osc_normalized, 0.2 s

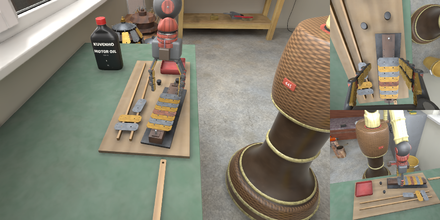R 667 -87 85, 4 5 -100, -88 47 -1, 89. Camera 824 507 504, -18 -74 -65, -97 26 -2

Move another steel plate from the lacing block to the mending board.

[-0.080, -0.028, -0.027, 0.001, 0.000, -0.028, -0.35]
